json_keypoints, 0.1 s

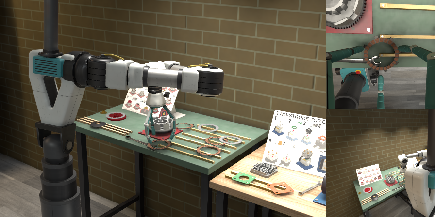R 350 -271 44, 2 -6 -100, -62 -78 4, 95, tips 0 -53 199, 47 27 200, -47 27 199. Camera -1306 -1213 827, 83 46 -32, 48 -88 -1
{"arm": {"points": [347.9, -264.2, 164.0, 385.4, -226.2, 42.2, 314.0, -316.4, 46.4], "thumb": [0.0, -53.5, 199.4], "index": [46.8, 27.3, 199.6], "middle": [-46.8, 27.2, 199.1]}}

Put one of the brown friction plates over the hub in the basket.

{"arm": {"points": [348.2, -264.5, 161.9, 385.7, -226.6, 40.0, 314.5, -316.5, 44.2], "thumb": [0.0, -53.7, 199.4], "index": [47.2, 27.4, 199.6], "middle": [-46.9, 27.2, 199.1]}}
